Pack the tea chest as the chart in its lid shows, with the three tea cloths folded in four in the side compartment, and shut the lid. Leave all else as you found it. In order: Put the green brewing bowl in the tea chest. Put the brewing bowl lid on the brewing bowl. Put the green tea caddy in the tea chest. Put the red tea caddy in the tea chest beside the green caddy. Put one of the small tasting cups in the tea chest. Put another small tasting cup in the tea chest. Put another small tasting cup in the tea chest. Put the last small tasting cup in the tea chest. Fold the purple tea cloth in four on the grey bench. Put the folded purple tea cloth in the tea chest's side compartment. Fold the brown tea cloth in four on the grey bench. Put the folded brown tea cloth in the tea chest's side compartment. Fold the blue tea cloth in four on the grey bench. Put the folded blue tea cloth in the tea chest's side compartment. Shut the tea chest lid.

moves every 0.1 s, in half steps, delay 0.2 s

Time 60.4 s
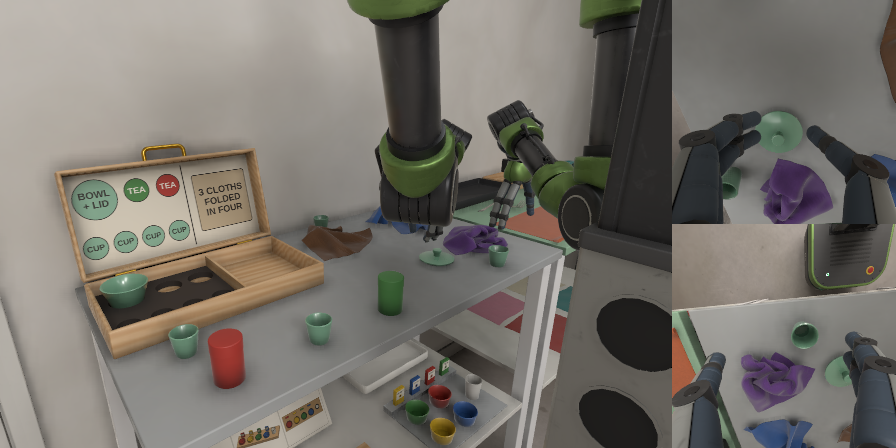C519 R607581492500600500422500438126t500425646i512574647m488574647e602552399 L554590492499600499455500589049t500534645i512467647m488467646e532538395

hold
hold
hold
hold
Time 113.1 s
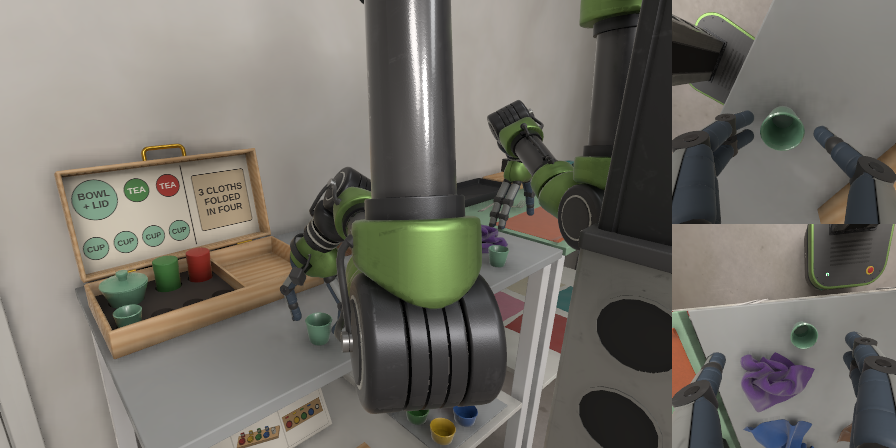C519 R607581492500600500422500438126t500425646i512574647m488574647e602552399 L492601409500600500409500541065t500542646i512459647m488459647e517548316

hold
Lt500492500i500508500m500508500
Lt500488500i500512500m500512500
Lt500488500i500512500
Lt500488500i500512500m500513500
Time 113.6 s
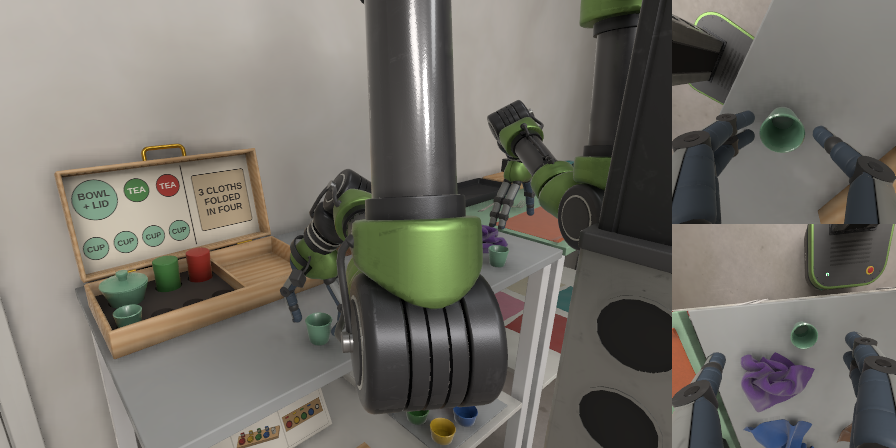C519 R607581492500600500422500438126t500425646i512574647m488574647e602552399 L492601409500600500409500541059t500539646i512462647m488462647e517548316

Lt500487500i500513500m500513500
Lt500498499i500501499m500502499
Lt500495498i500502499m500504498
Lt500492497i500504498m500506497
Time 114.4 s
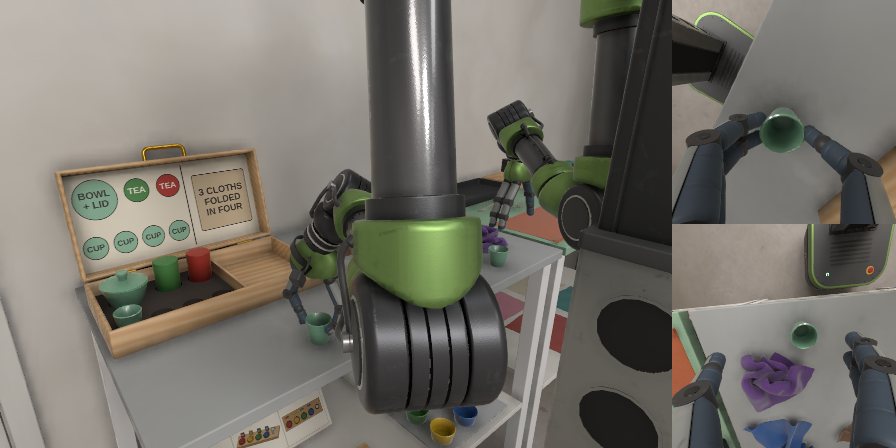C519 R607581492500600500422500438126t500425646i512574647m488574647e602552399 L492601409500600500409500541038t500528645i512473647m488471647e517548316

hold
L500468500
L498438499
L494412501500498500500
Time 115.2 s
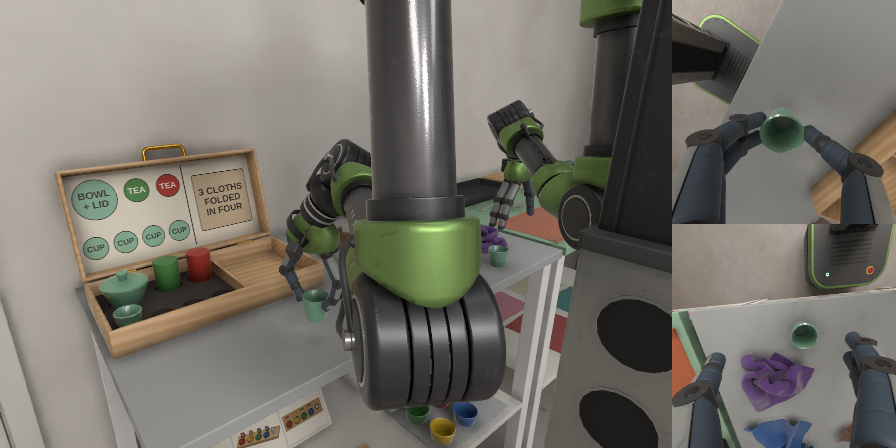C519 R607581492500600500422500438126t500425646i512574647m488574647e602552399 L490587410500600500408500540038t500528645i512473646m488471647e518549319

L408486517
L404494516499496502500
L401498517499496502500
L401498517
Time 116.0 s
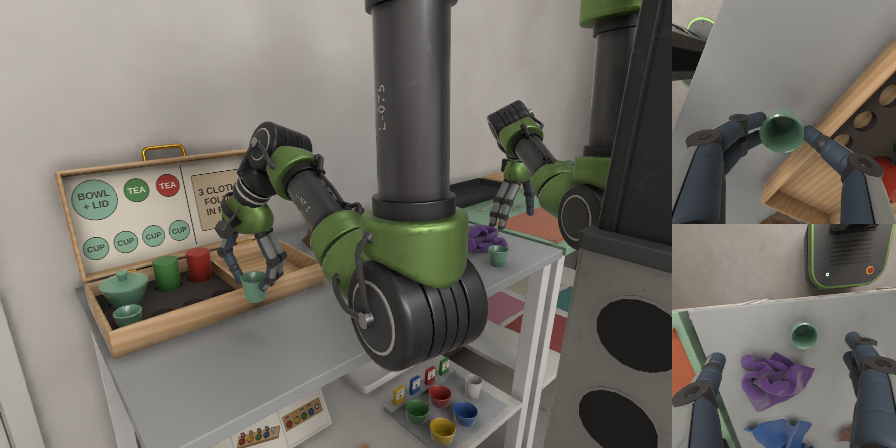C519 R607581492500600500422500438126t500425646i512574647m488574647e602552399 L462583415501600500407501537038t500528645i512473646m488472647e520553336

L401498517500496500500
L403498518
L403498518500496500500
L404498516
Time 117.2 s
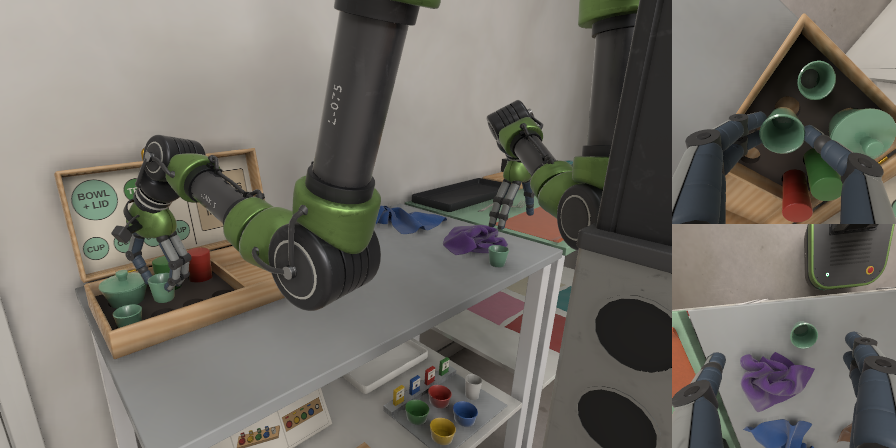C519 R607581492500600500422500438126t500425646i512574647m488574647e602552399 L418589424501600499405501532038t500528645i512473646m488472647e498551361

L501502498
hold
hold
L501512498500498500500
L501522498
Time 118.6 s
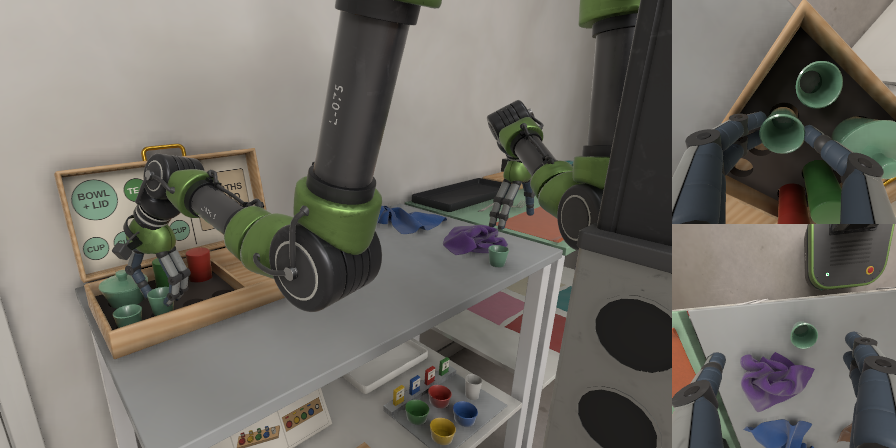C519 R607581492500600500422500438126t500425646i512574647m488574647e602552399 L418595424500600500405500532038t500528645i512473646m488472647e498551361

L501512498
L501514498502502501500
L503512499
L503512499
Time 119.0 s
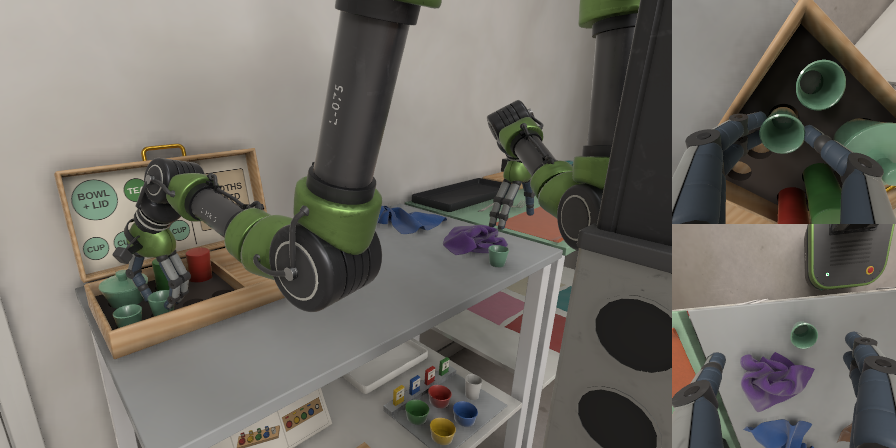C519 R607581492500600500422500438126t500425646i512574647m488574647e602552399 L417597424500600500405500532038t500528645i512473646m488472647e498551361

L501512498
L501512498
L501510498
L501498498
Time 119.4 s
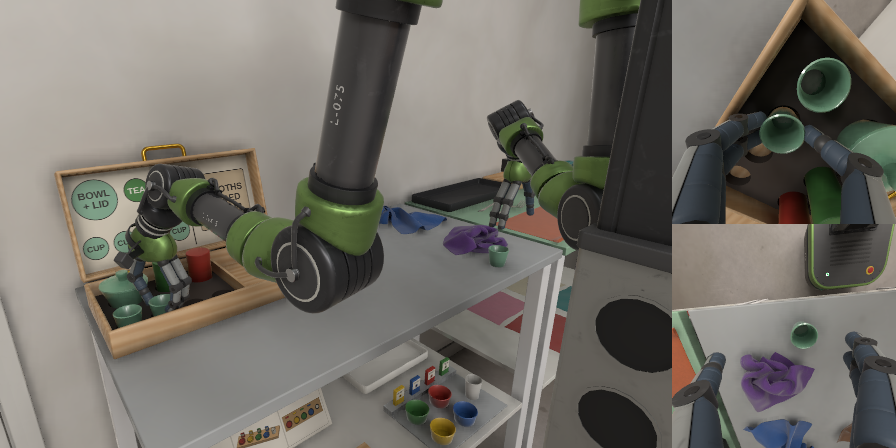C519 R607581492500600500422500438126t500425646i512574647m488574647e602552399 L418599424500600500405499532038t500528645i512473646m488472647e499551360

hold
hold
hold
hold
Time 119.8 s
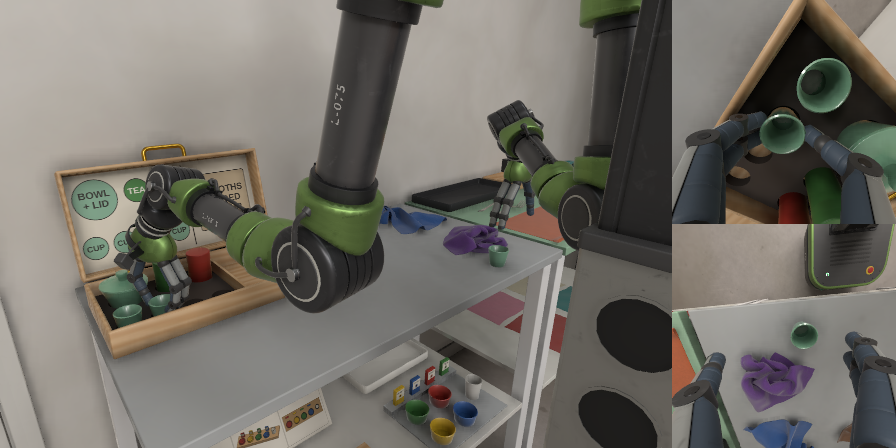C519 R607581492500600500422500438126t500425646i512574647m488574647e602552399 L417600424500600500405500532038t500528645i512473646m488472647e499551361

hold
Lt500494499i500504500m500506499
Lt500498500i500501500m500502500
Lt500501500i500499500m500499500
Lt500502500i500498500m500498500
Lt500503500i500497500m500497500
Lt500504500i500496500m500496500
hold
Lm500498500
hold
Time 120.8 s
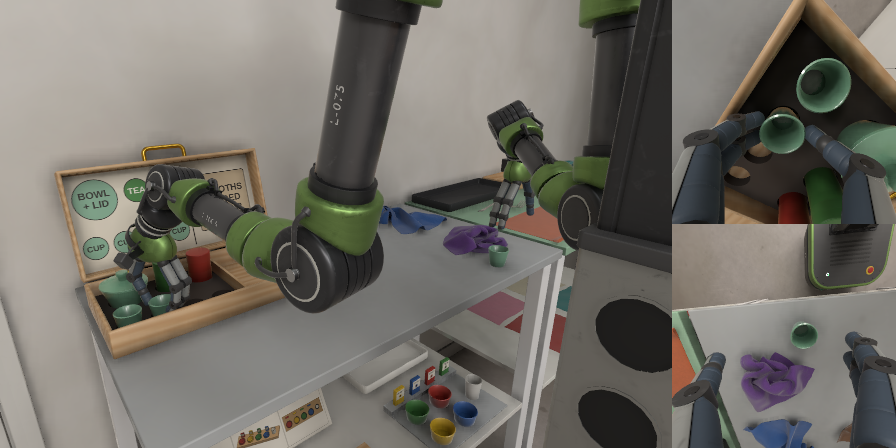C519 R607581492500600500422500438126t500425646i512574647m488574647e602552399 L417599424500600500405500532046t500532645i512469647m488468647e499551361

Lt500501500i500499500
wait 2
L501484498
L501468498
L503456499498500499500
L503454499
L504466498
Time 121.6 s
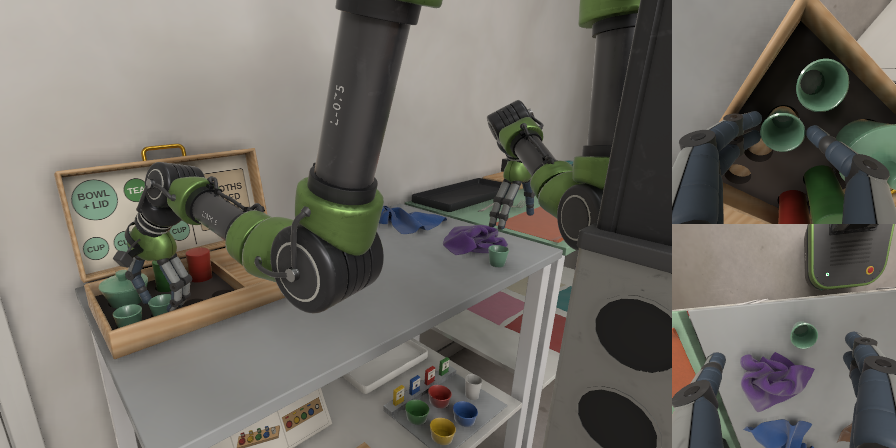C519 R607581492500600500422500438126t500425646i512574647m488574647e602552399 L418598424500600500405500532049t500534645i512468647m488467647e499551361

hold
hold
hold
hold
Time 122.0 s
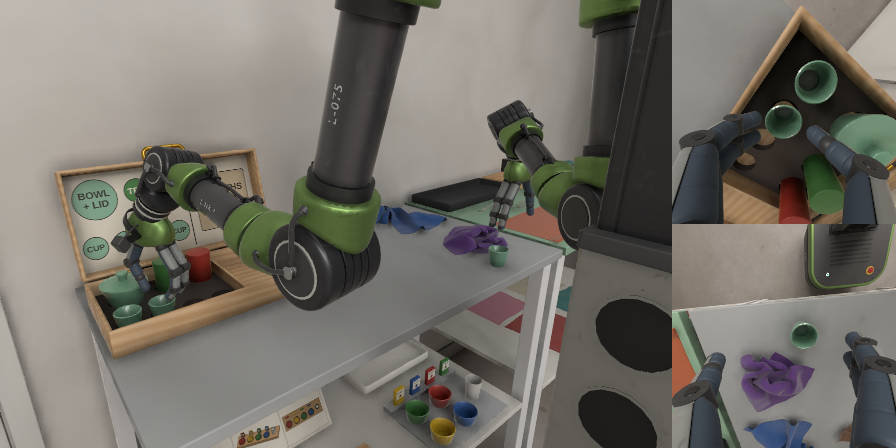C519 R607581492500600500422500438126t500425646i512574647m488574647e602552399 L418592424500600500405500532049t500534645i512468647m488467647e498551361

R498502496500498500500t500504500i500496500m500496500 L502478482503492499500
R493506496500496500500t500512500i500488500m500488500 L504458464503484499500
R492508495500494500500 L506448449503476502500
R490510493500494500500t500511499i500489499m500489499 L507454441504472505500
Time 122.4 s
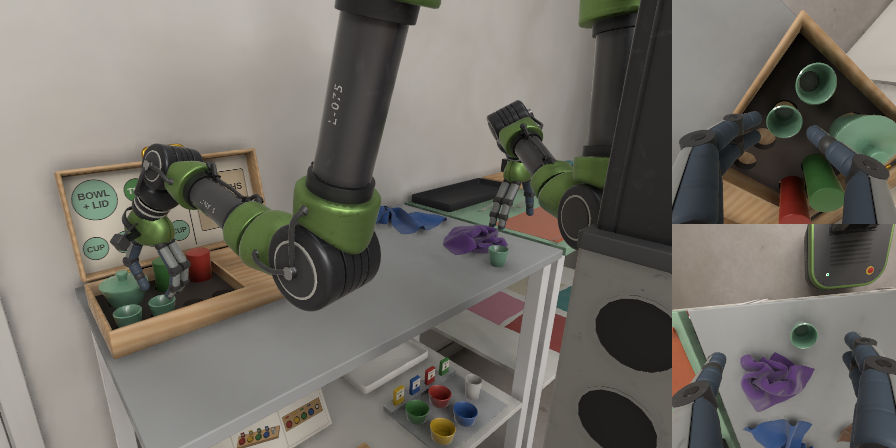C519 R607581492500600500422500437126t500427646i512571647m488571647e602552399 L418590423500600500405500531049t500534645i512468647m488467647e498551361

R490510493500494500500t500511499i500490499m500490499 L509466439506470506500
R490510493500494500500t500511500i500489500m500489500 L510478437506470509500
R492510495502492501500t500512500i500488500m500488500 L510486437506470509500
R492510495t500513500i500487500m500487500 L511490435508472510500
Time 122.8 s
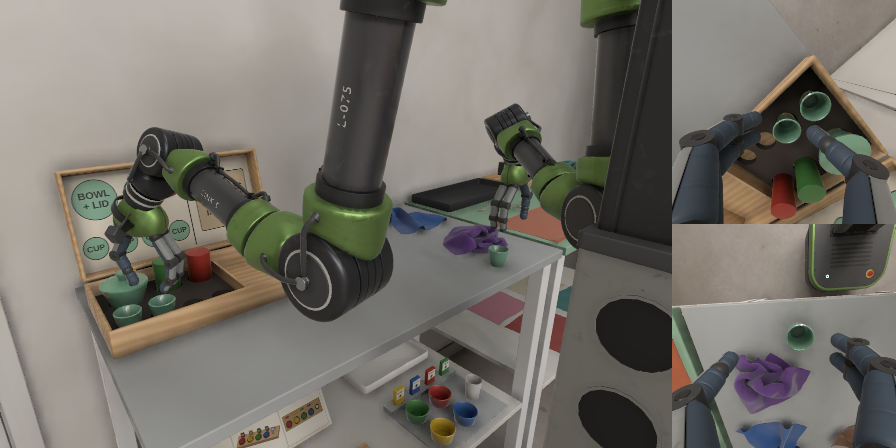C519 R605583491500600500424500435097t500442645i512557646m488557646e602551398 L419583414498600503401497516049t500534645i512468647m488467647e501552357

R490510493500492500500t500502500i500498500m500498500 L511492435508472510500
R490508493500494500500t500511500i500492500m500492500 L511492435508472510500
R490508493500494500500t500501500i500499500m500499500 L511490435506470509500
R492510495500494500500t500511499i500491500m500491500 L512490437506470509500
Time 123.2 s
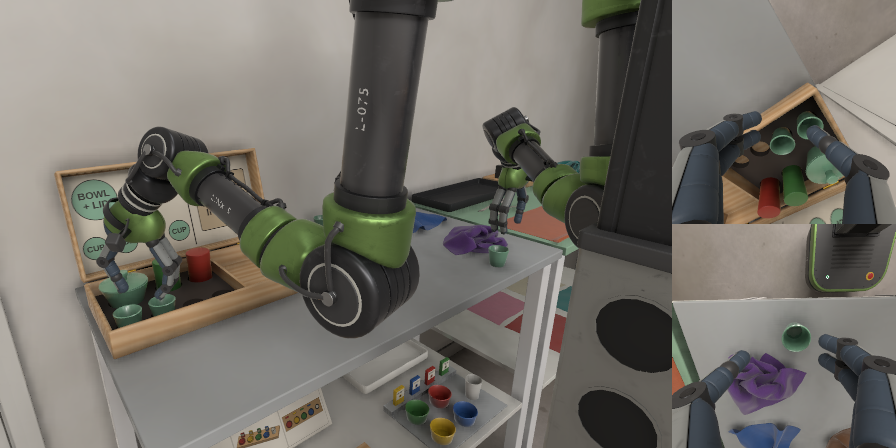C519 R603585490500600500427500432076t500453645i512546647m488546647e603551396 L420582404491599506400491500049t500534645i512468647m488467647e508553352

R490510493500492500500t500501500i500497500m500497500 L512492437506470509500
R490510493t500507500i500494500m500494500 L512492437508470510500
R490510493500494500500t500498500i500501500m500501500 L510492437508470510500
R492510495500494500500t500498500i500501500m500501500 L511490435508470510500
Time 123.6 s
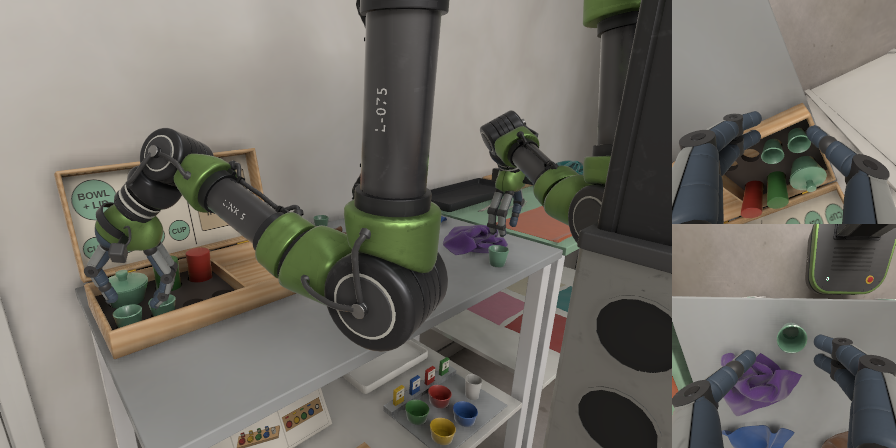C519 R601586489500600500430500429063t500460645i512540647m488540647e604551395 L422581394485599509402487483049t500534645i512468647m488467647e515553347

R490510493500492500500 L510492437508472510500
R490510493 L510492440506472509500
L509494456506480506500
R497502498502498501500
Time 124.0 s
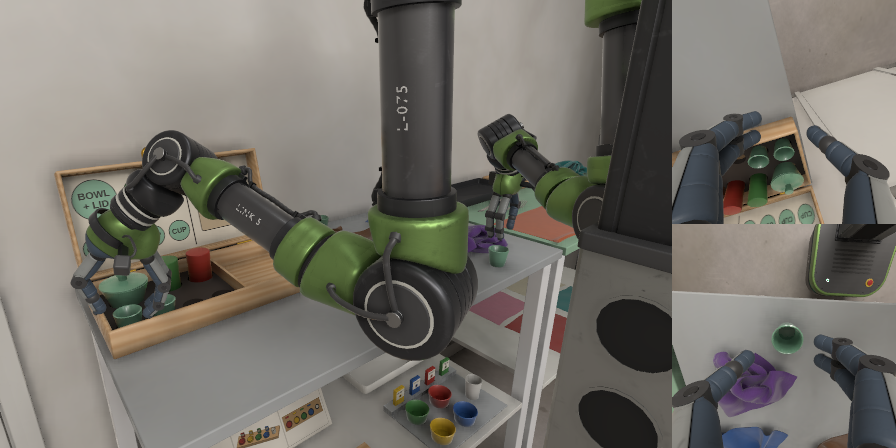C519 R600588489500600500432500426065t500458645i512541647m488541647e605550393 L423579384479597510407483466049t500534645i512468647m488467647e522553342

hold
hold
R501500498
hold
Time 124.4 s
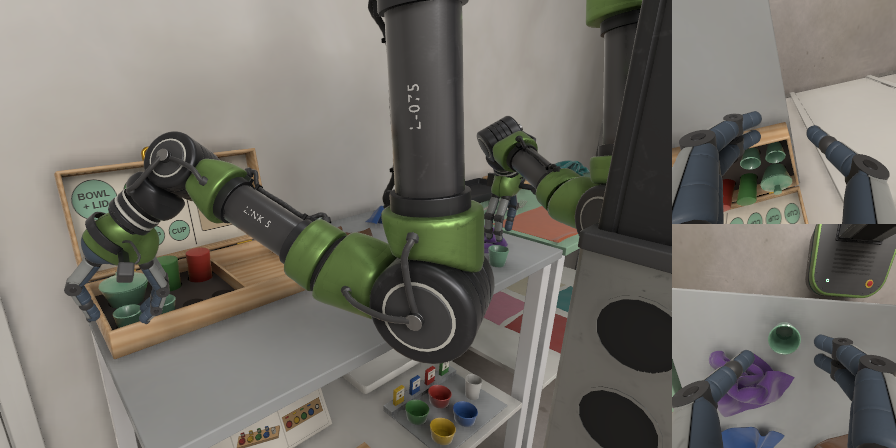C519 R599589488500600500433500426065t500458645i512541647m488541647e605550393 L424579380476596511410482460049t500534645i512468647m488467647e525552341

R503512499
R503536499
R503558499
R503570499
R503560499
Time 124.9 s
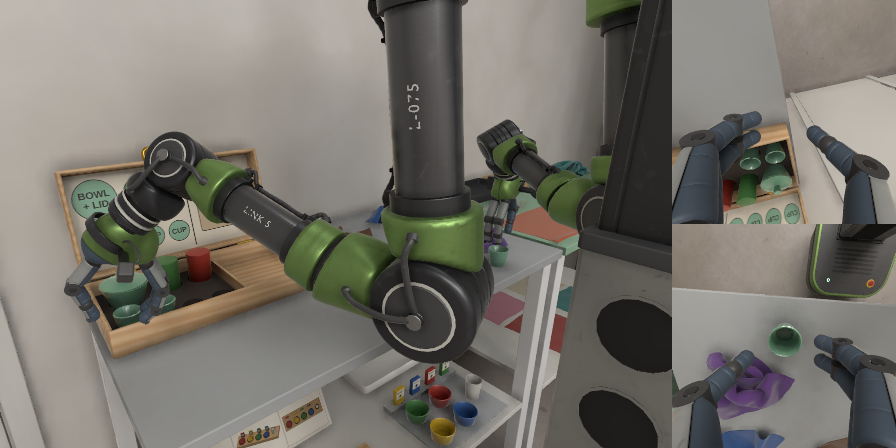C519 R599593488500600500433500426065t500458645i512541647m488541647e605550392 L424579380476596511410482460049t500534645i512468647m488467647e525552341

R501540498
R501518498500498500500
hold
hold
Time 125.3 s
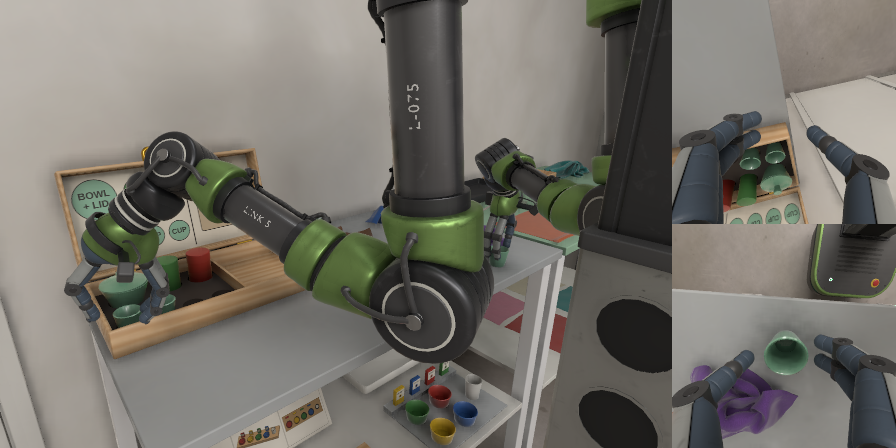C519 R599601488500600500433500426065t500458645i512541647m488541647e605550391 L424579380476597510410482460049t500534645i512468647m488467647e525552341

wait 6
Rt500509500i500492500m500492500
Rt500512500i500488500m500488500
Rt500512500i500488500m500488500
Rt500512500i500488500m500488500
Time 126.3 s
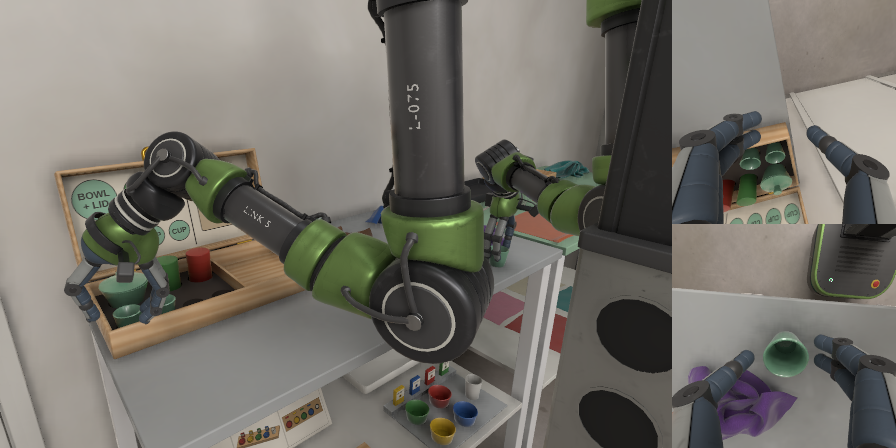C519 R599601488500600500434500425064t500459645i512540647m488540647e605550391 L424579380476597511410482460049t500534645i512468647m488467647e525552341

Rt500512500i500488500m500488500
Rt500501500i500499500m500499500
Rt500503499i500499499m500497499
Rt500507497i500496498m500495498
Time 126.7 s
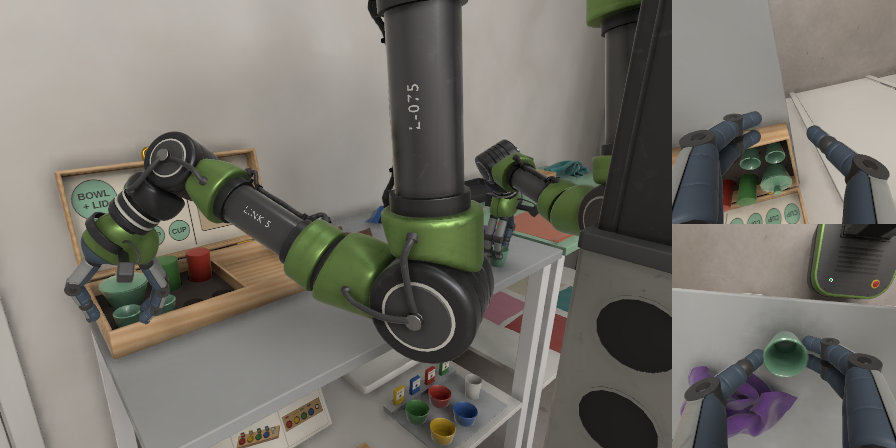C519 R599601488500600500434500425039t500471646i512527647m488528647e605550391 L424579380476597511410482460049t500534645i512468647m488467647e525552341

Rt500509497i500495498m500493498
Rt500510497i500493498m500491498
Rt500509498
hold
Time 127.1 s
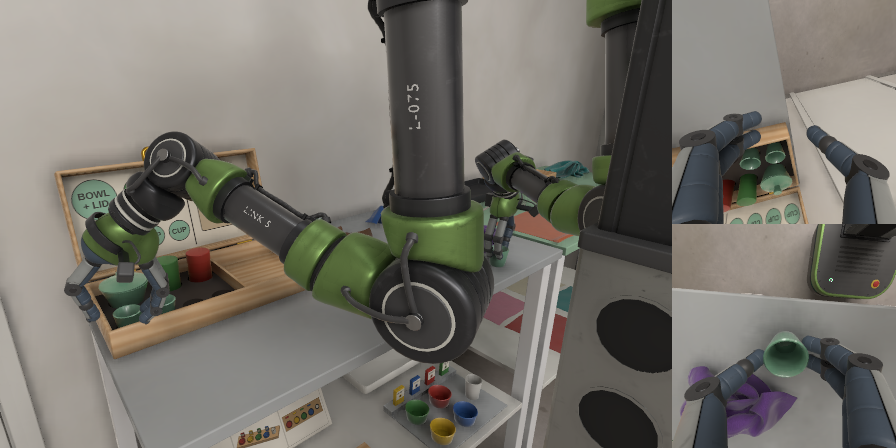C519 R599601488500600500434500425039t500472645i512528646m488529647e605550391 L424579380476597510410482460049t500534645i512468647m488467647e525552341

Ri500493499
hold
hold
R496462500500502500500
R488428500500500500500
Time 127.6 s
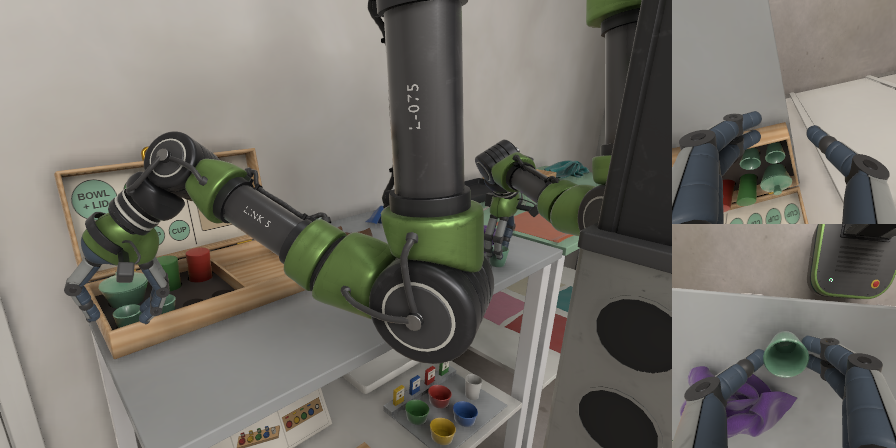C519 R599601488500600500434500425039t500472645i512527647m488529647e605550391 L424579380476597511410482460049t500534645i512468647m488467647e525552341

R468410498500494500500
R447418494500486500500
R421444489500478500500
R403468488500472500500
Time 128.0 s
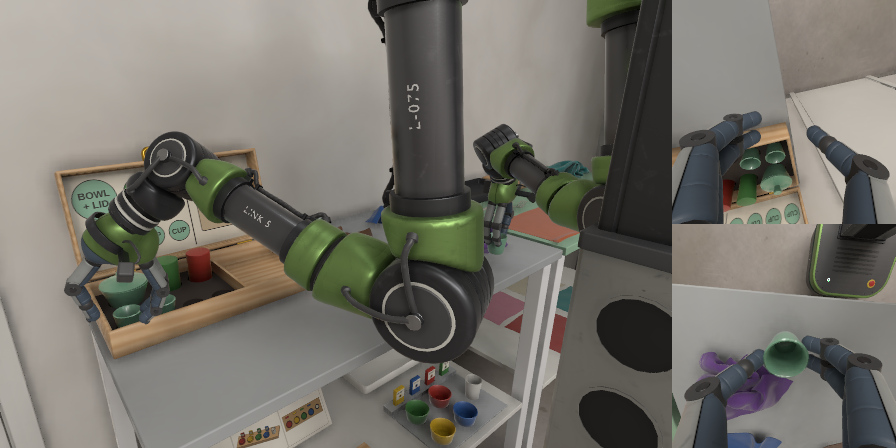C519 R595590488500600500436500424039t500472645i512527647m488529647e606550393 L424579380476596510410482460049t500534645i512468647m488467647e525552341

R393484485499468502500
R388492485499466502500
R386494486499464502500
R384496484499462502500
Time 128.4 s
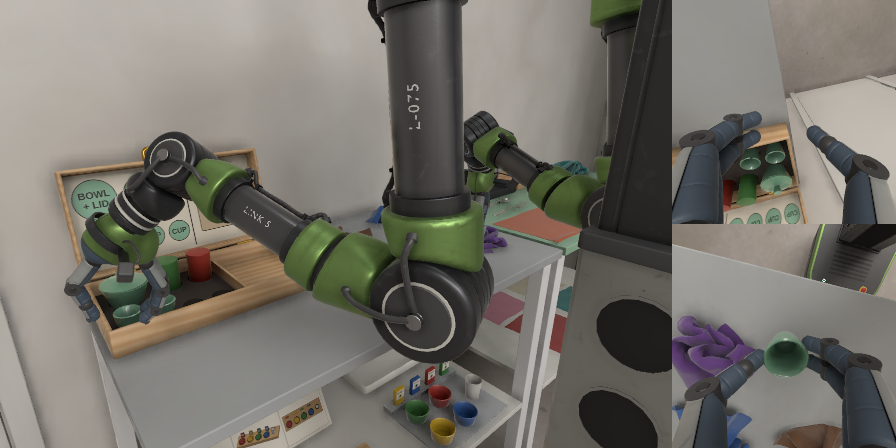C519 R579585486501600500449501414039t500472645i512527647m488529647e610551398 L424579380476597510410482460049t500534645i512468647m488467647e525552341

R384496484499462502500
R384494484499462502500
R384494484499464502500
R384494484499464502500
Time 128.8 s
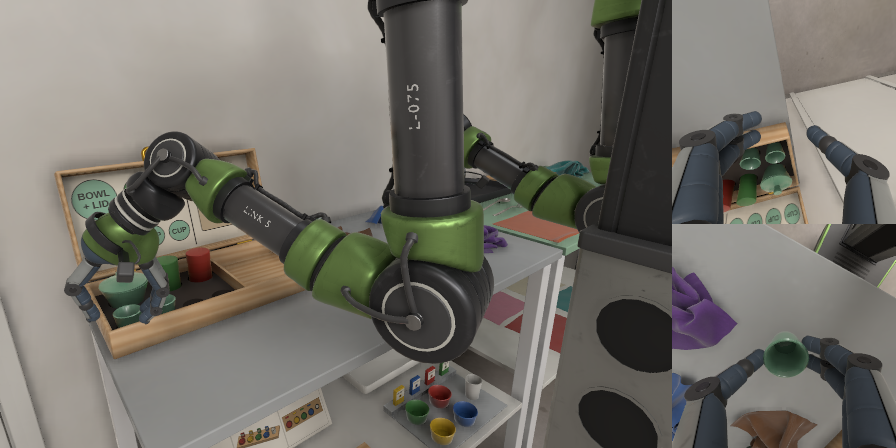C519 R562585484501600500466500406039t500472645i512527647m488529647e610552404 L424579380476597510410482460049t500534645i512468647m488467647e525552341

R384494484499464502500
R385494483499464502500
R387496484499464502500
R387494484501464503500
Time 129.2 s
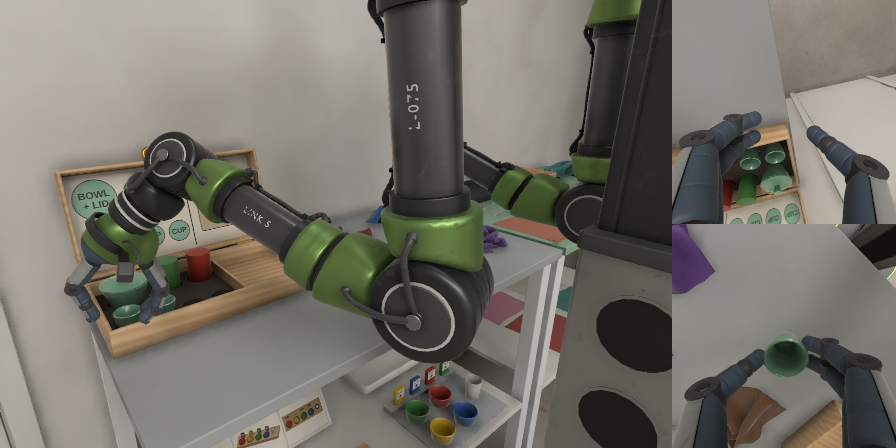C519 R544584482501600500485500401039t500472645i512527647m488529647e605553412 L424579380476597510410482460049t500534645i512468647m488467647e525552341

R387494484501464503500
R391494484499464502500
R422496488499474502500
R457496493
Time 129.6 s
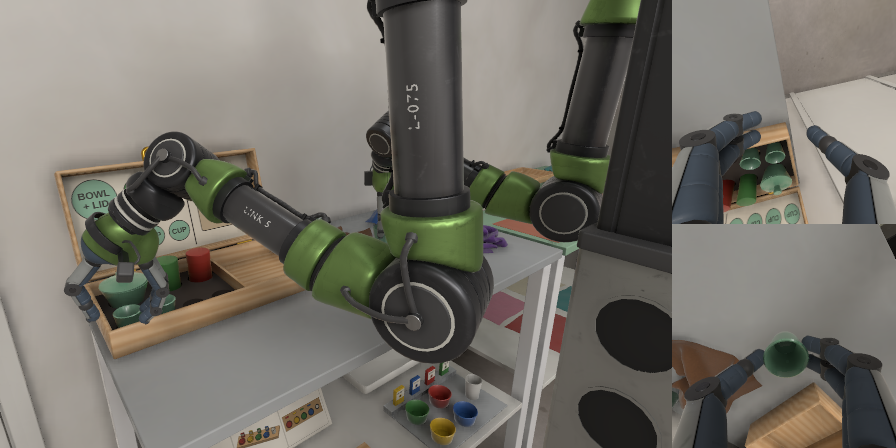C519 R525584480501600500505500400039t500472645i512527647m488529647e597553418 L424579380476597510410482460049t500534645i512468647m488467647e525552341

L501498498
hold
hold
hold
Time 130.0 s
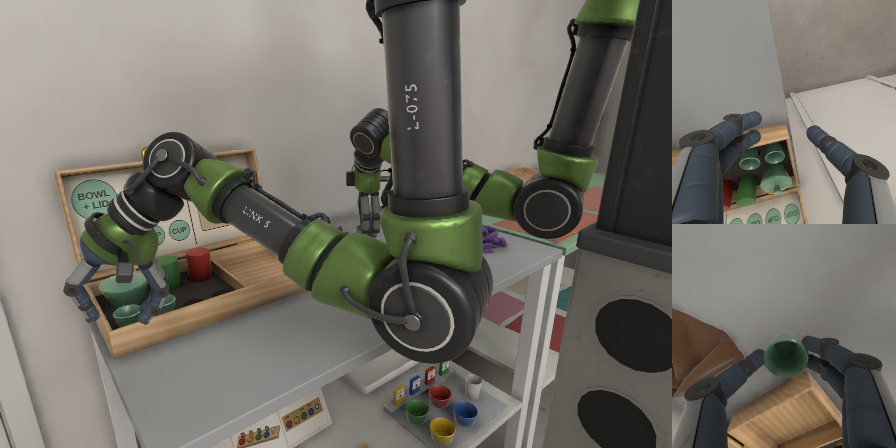C519 R517583479500600500514500401039t500472645i512527647m488529647e591553421 L423579380476597511410482460049t500534645i512468647m488467647e525552341

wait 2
Re496512502 Le494512501
Re493520503 Le492522505
R503496499e490528505 Le490532505
Re488534507 L501496498e486538507
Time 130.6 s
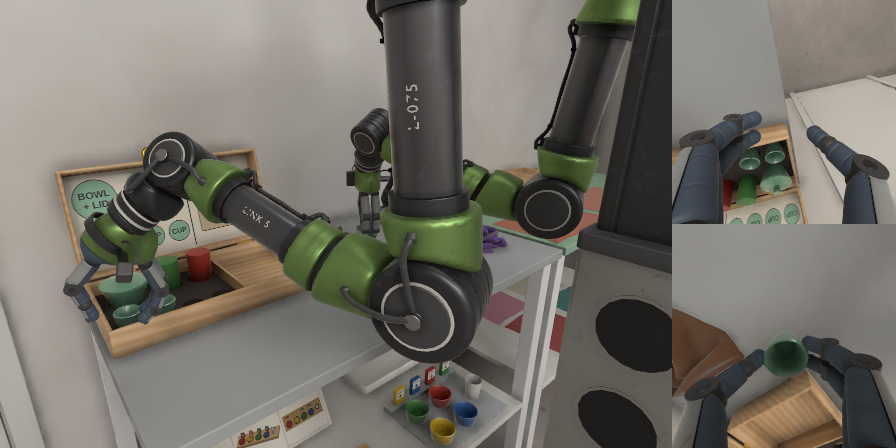C519 R517583479500600500514500401039t500472645i512527647m488529647e591553421 L423579380476597510410482460049t500534645i512468647m488467647e525553341

Re485538509 Le483542508
Re482544510 Le481548511
Re481546511 Le478552512
R501498498e478550512 Le475556513
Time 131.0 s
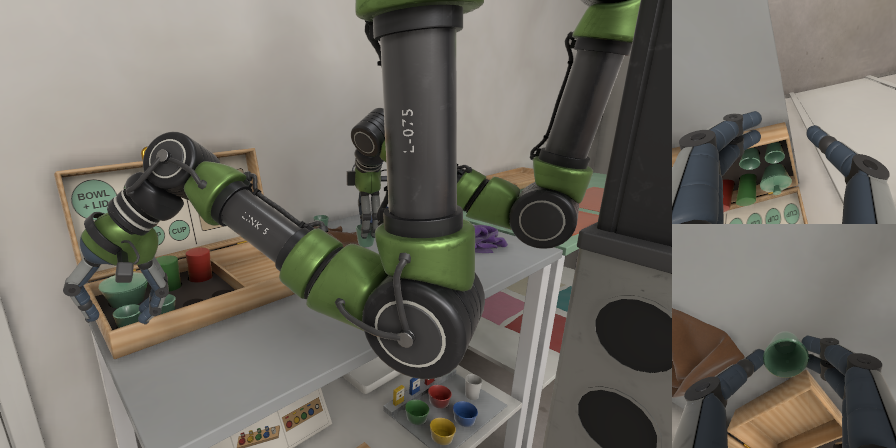C519 R517583479500600500514500401039t500472645i512527647m488529647e590558422 L423579379476596510410482460049t500534645i512468647m488467647e524558342

Re475550513 Le471558515
Re474552514 Le470558517
Re473550516 Le468558517
Re473550516 Le466558519
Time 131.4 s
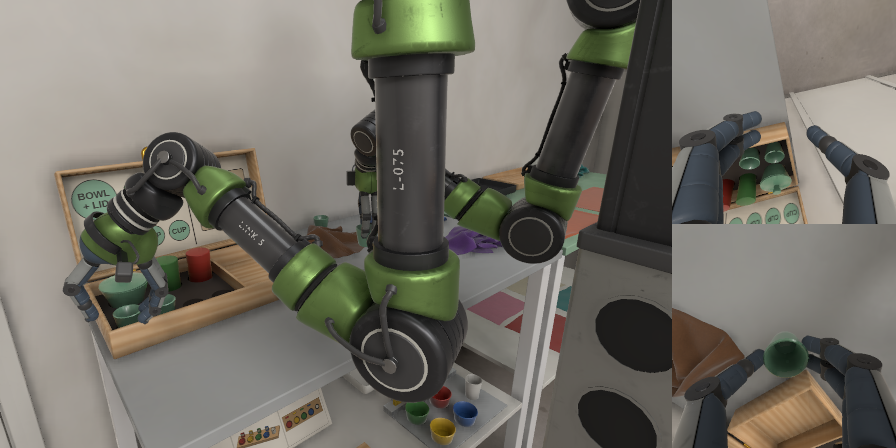C519 R517583479500600500514500401039t500472645i512527647m488529647e587566424 L423579379476596511410482460049t500534645i512468647m488467647e520567344

Re470550517 Le464558519
R503500499e470548517 Le464556519
Re471544515 Le465550520
Re474538514 Le468544517
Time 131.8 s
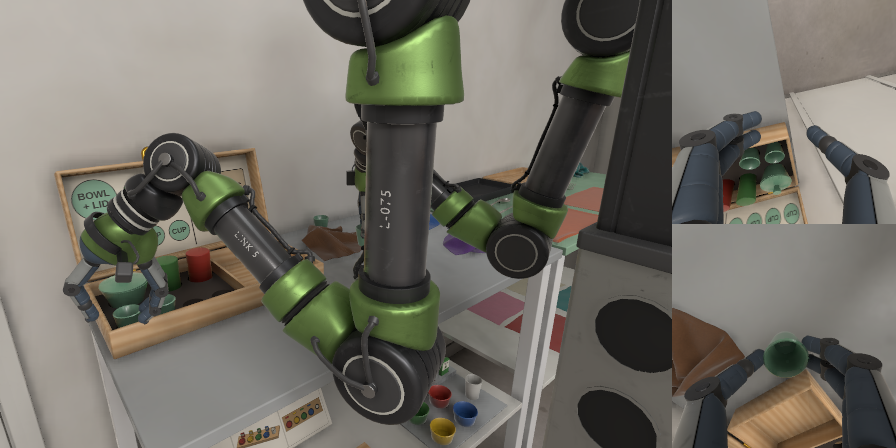C519 R517583479500600500514500401039t500472645i512527647m488529647e583574426 L423579380476596511410482460049t500534645i512468647m488467647e515576346

Re478530512 L503500499e471536515
Re482524510 Le477530514
hold
R501500498e490512505 Le487514509
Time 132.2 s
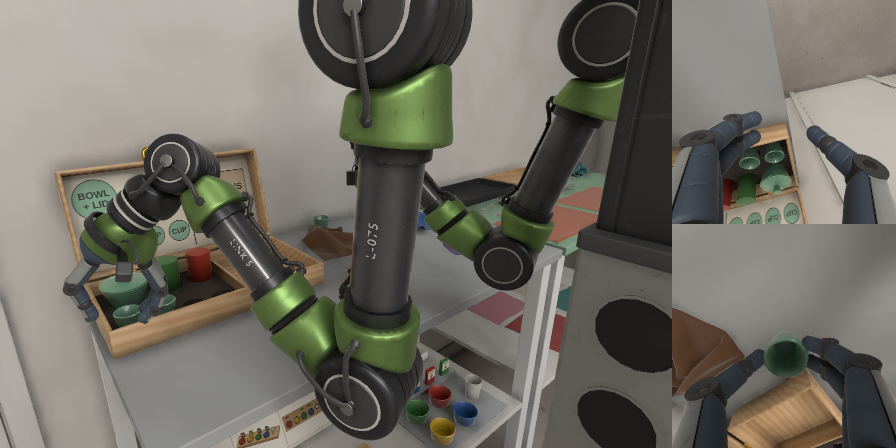C519 R517583479500600500514500401039t500472645i512527647m488529647e578582429 L423579380476596511410482460049t500534645i512468647m488467647e509585349

hold
hold
hold
R503500499
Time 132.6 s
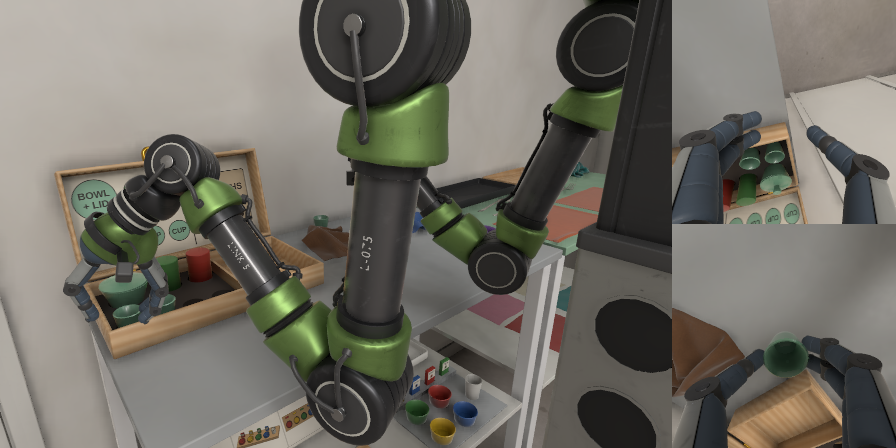C519 R517583479500600500514500401039t500472645i512527647m488529647e577583429 L423579380476597511410482460049t500534645i512468647m488467647e508587350

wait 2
R473500483500496500500
R442500468500490500500
R418498454500486500500t500508498m500490497
R407498449500484500500
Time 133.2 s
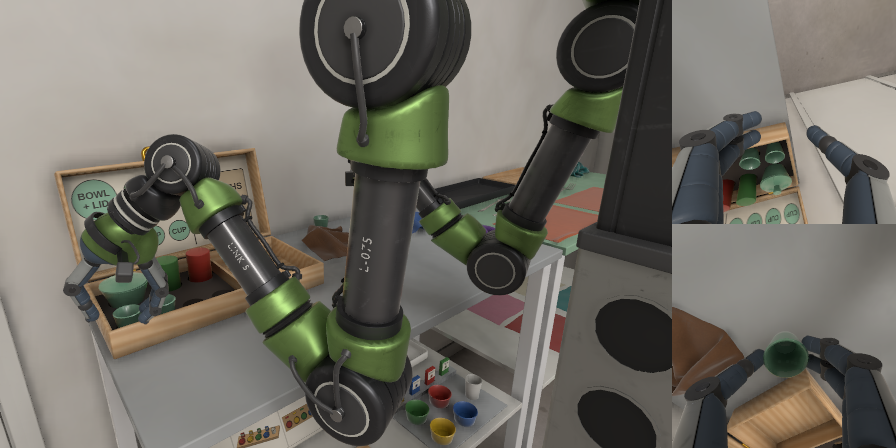C519 R515583478500600500515500401039t500472645i512527647m488529647e576583429 L424579380476597511410482460049t500534645i512468647m488467647e508587350

R405498448500484500500
R405498448502484501500
R407500449501484503500
R407500449501484503500
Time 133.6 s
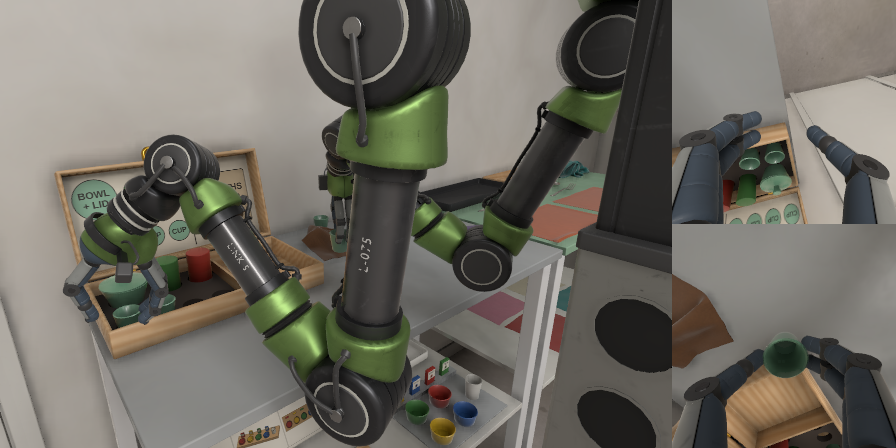C519 R500583470501600500523500403038t500472645i512527647m488528646e569581429 L423579380476597511410482460049t500534645i512468647m488467647e508587350

R407500449499484502500
R405498448499484502500
R407498449499484502500
R407498449500484500500
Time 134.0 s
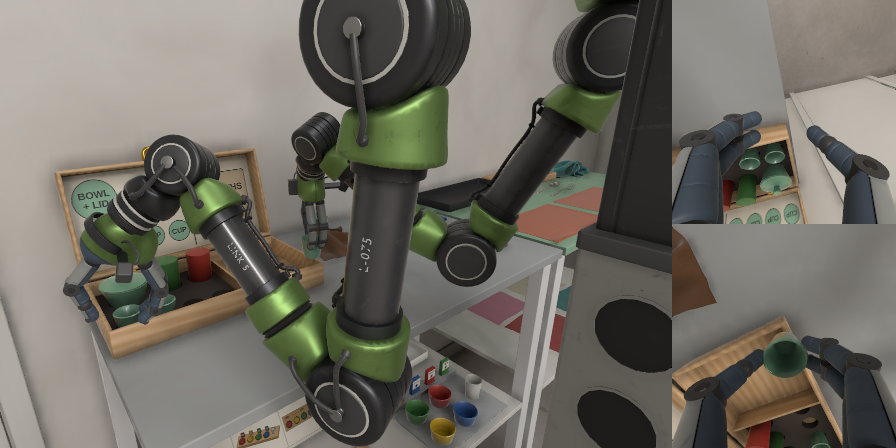C519 R485583462500600500532500405038t500472645i512527647m488528646e560577427 L423579380476597511410482460049t500534645i512468647m488467647e508587350

R407498449500484500500
R408498448501484503500
R407498449501484503500
R407498449501486503500
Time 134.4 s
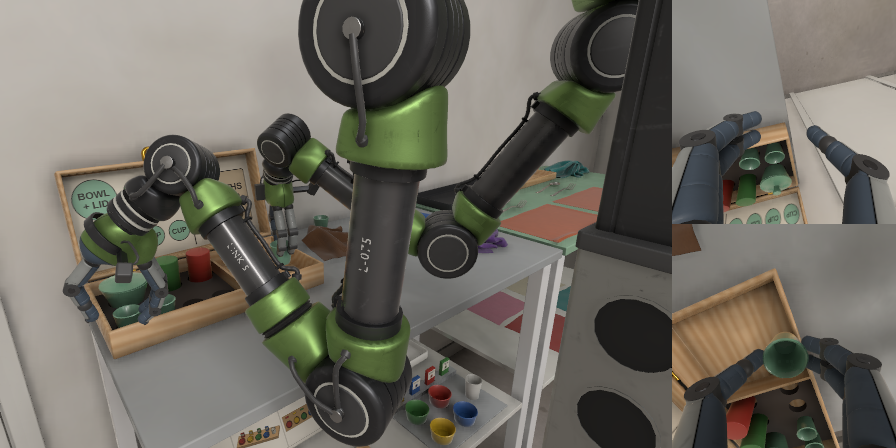C519 R469583454501600500540500408038t500472645i512527647m488528646e550572425 L423579379476597511410482460049t500534645i512468647m488467647e508587350

R407498449499486502500
R408498450499484502500
R408498448499484502500
R407498449501484503500
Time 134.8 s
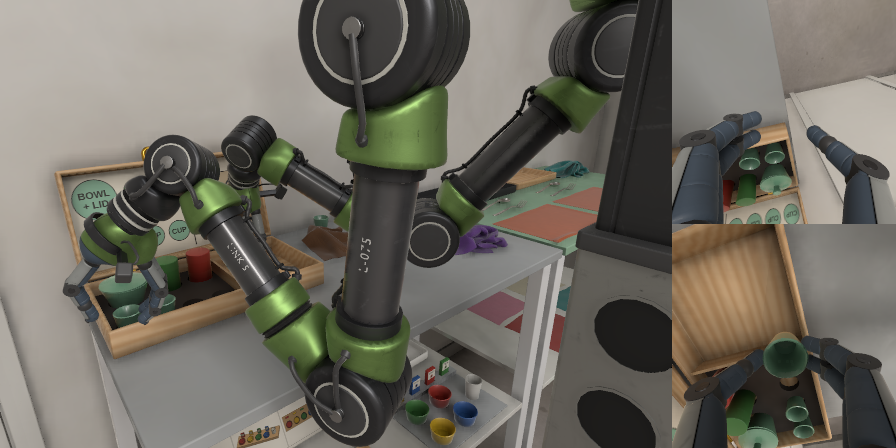C519 R454584446501600500547500412038t500472645i512527647m488528646e541566423 L423579379476597511410482460049t500534645i512468647m488467647e508587350

R408500448501484503500
R412508452501484503500
R430532462499488502500
R451554473499492502500
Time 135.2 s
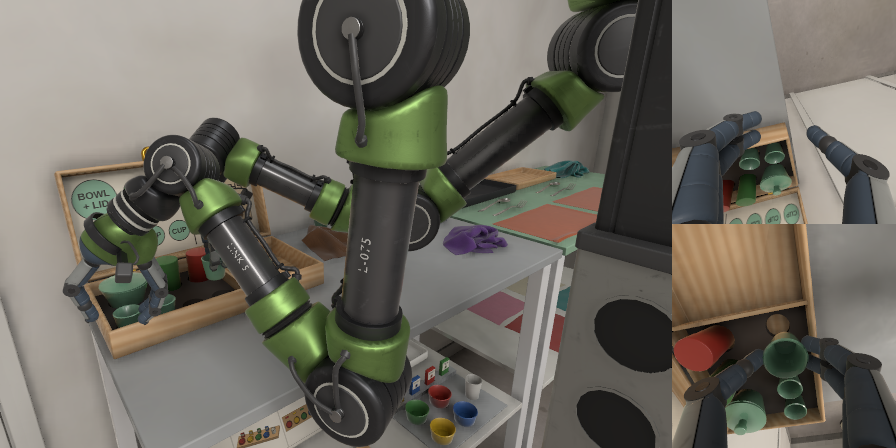C519 R438584438501600500555500417038t500472645i512527647m488528646e531557420 L423579379476597511410482460049t500534645i512468647m488467647e508587350

R475552484
hold
R499512497
hold
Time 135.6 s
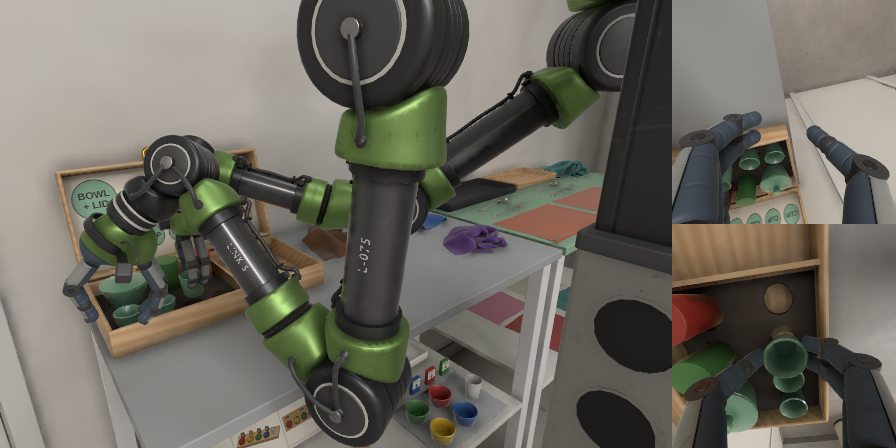C519 R430591433501600500559500419038t500472645i512527647m488528646e525550418 L423579379476597511410482460049t500534645i512468647m488467647e508587350

hold
hold
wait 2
R504496500
hold
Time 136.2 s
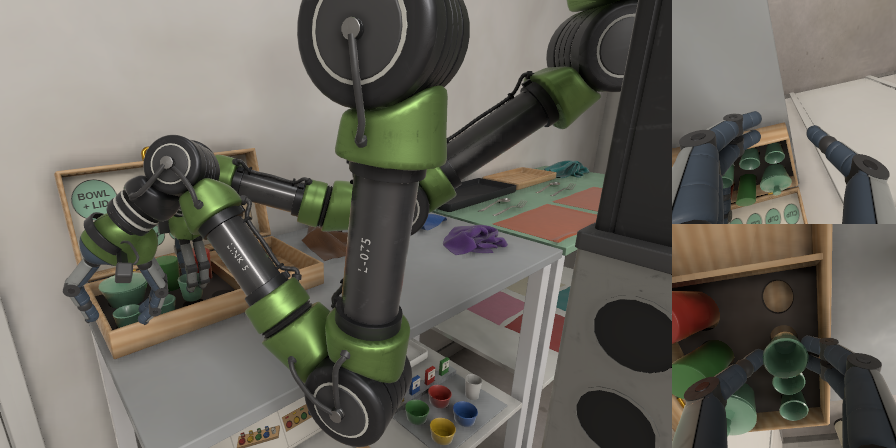C519 R430592433500600500559500419038t500472645i512527647m488528646e526550417 L423579379476597511410482460049t500534645i512468647m488467647e508587350

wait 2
R502510501
R500520500
R500520500
R500512500
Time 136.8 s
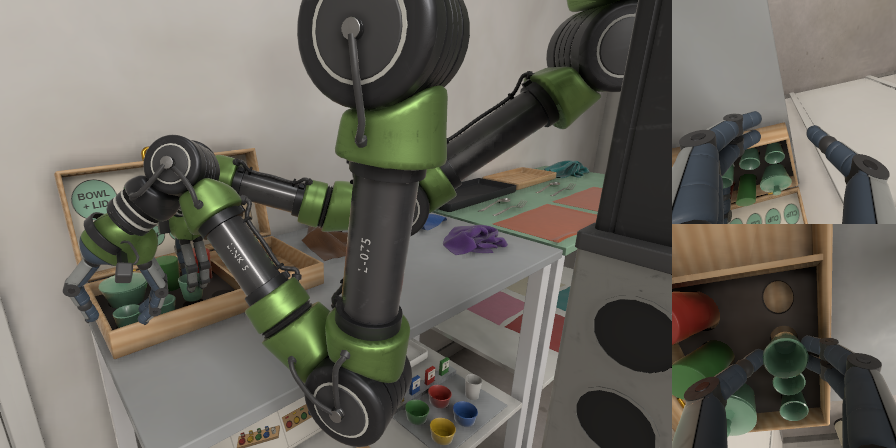C519 R430593433500600500559500419038t500472645i512527647m488528646e526551417 L423579379476597511410482460049t500534645i512468647m488467647e508587350

hold
hold
hold
hold
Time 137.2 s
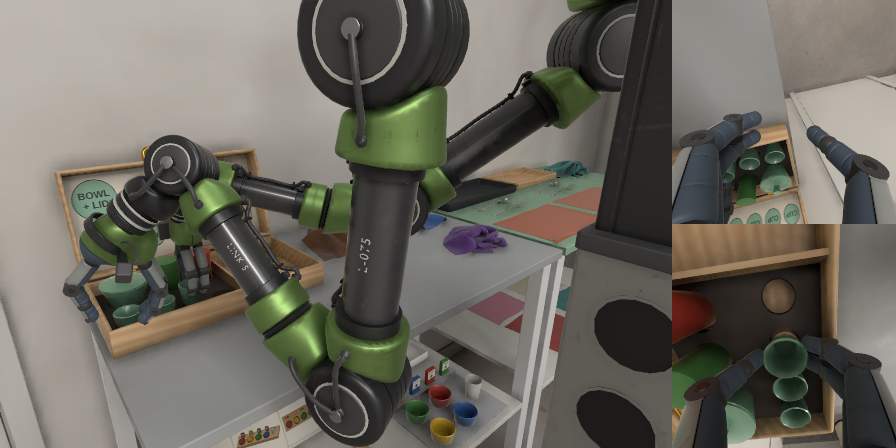C519 R429595433500600500559500419038t500472645i512527647m488528646e526551417 L423579379476597511410482460049t500534645i512468647m488467647e508587350

R503502499
R503506499
R503510499
R504512498
R504512498
R504512498502498501500
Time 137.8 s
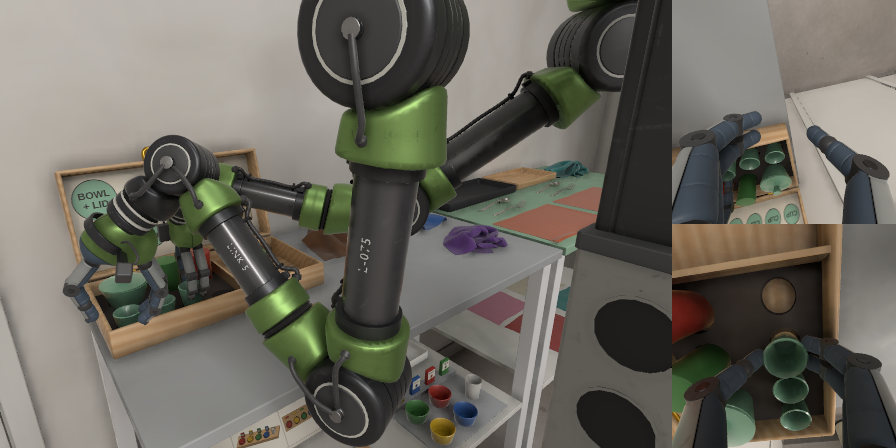C519 R429596433500600500559500419038t500472645i512527647m488528646e526551417 L423579379476597511410482460049t500534645i512468647m488467647e508587350

R503512499
R503512499
R503512499500500500500
R503512499
